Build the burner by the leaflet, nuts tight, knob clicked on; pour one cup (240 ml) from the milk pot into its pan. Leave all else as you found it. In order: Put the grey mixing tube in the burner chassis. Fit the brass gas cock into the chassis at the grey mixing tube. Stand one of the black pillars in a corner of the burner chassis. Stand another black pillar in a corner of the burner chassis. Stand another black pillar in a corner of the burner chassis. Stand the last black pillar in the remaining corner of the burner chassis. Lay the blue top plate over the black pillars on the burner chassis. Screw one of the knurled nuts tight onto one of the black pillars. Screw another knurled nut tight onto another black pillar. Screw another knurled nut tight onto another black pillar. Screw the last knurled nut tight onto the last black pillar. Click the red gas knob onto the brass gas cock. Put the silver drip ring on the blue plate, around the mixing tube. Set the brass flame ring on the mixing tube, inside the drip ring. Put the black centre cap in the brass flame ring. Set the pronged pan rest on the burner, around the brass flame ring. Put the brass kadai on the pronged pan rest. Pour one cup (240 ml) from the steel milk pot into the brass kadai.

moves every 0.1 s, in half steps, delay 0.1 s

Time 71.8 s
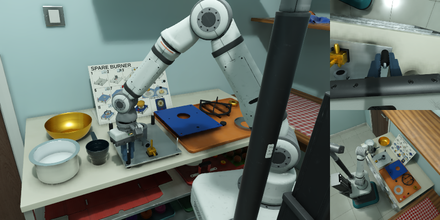C525 R468635435500600500422500438016e529509414

hold
hold
hold
hold
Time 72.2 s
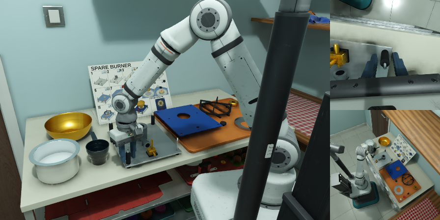C525 R468635435500600500422500438032e529510414

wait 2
R500484500
R500464500
R503432503
R510414508500500500504
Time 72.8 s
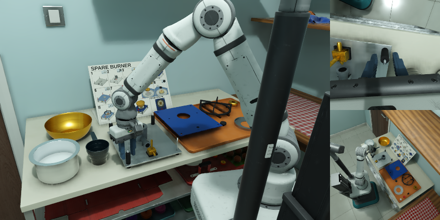C525 R468631435500600500422500438032e531508413

R537420528
R565444549
R587474565
R596494570
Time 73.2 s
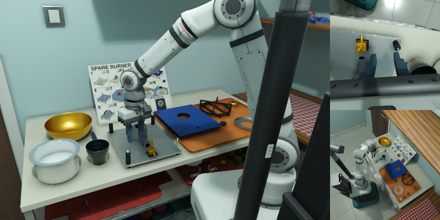C525 R477617442499600500422499438036e543502412

R597504573
R597504575
R597504573
R597506573
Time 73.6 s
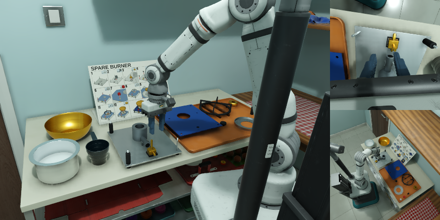C525 R496617456499600500422499438036e553499415

R597506573
R597504575
R597504573
R597506573
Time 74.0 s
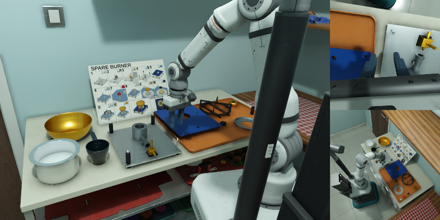C525 R516618471499600500422499438036e561497418

R597508575
R597508575
R597508575
R597508575
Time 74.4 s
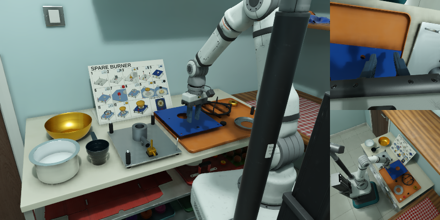C525 R535619486499600500422499438036e566498424

R597508575
R596508577
R597508575
R597508575
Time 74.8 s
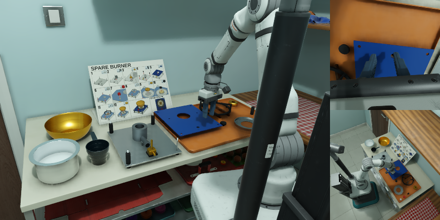C525 R555620501500600500422500438036e571500432

R597508575
R596508577500500500500
R596508577
R597510575
